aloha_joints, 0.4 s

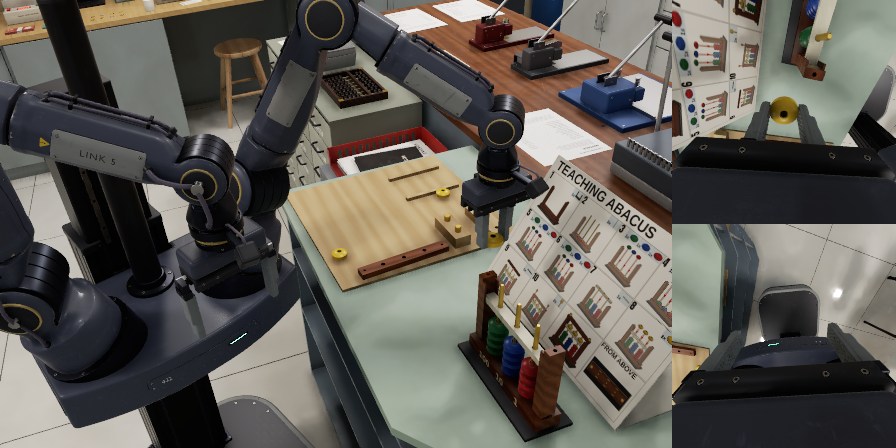R joints -56 22 -10 107 -11 67 52, 309 16 1039, 0 0 -100, 0 -100 0, 110. L joints 12 20 -28 93 -8 58 -49, 388 484 956, 0 0 -100, -25 -97 0, 35. Torso joints 505. Base. Camera 927 -244 1613, -67 48 -57, 63 77 -9
[0.216, 0.341, -0.492, 1.616, -0.133, 1.009, -0.858, 0.31, -0.975, 0.383, -0.170, 1.863, -0.192, 1.165, 0.908, 1.00, 0.505, 0.000, 0.000, 0.000]

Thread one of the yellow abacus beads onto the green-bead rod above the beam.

[0.099, 0.440, -0.426, 1.515, -0.145, 1.062, -0.761, 0.00, -0.976, 0.382, -0.170, 1.863, -0.192, 1.165, 0.909, 1.00, 0.505, 0.000, 0.000, 0.000]
